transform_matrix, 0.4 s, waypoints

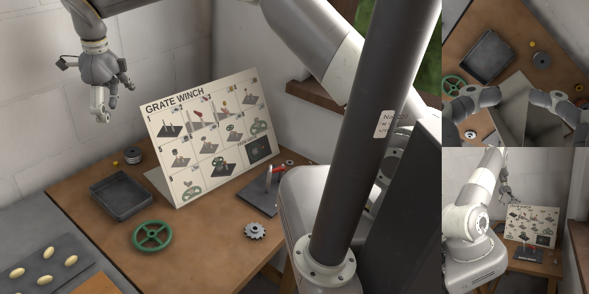R 460 570 238, 2 -1 -100, 99 -10 2, 34, tips 0 -30 158, 30 125 157, 0 27 160, -30 124 158. Base. Camera -357 339 726, 80 -7 -60, -7 -100 2
matrix: 0.104 0.994 0.018 0.460 0.995 -0.104 -0.015 0.570 -0.013 0.019 -1.000 0.238; gripper: 0.034; thumb: 0.000 -0.030 0.158; index: 0.030 0.125 0.157; middle: 0.000 0.027 0.160; ring: -0.030 0.124 0.158
base: 0.000 0.000 0.000

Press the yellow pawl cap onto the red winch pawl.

matrix: 0.517 0.856 0.031 0.468 0.856 -0.517 -0.012 0.575 0.006 0.033 -0.999 0.191; index: 0.030 0.124 0.157; middle: 0.000 0.028 0.160; ring: -0.030 0.125 0.157
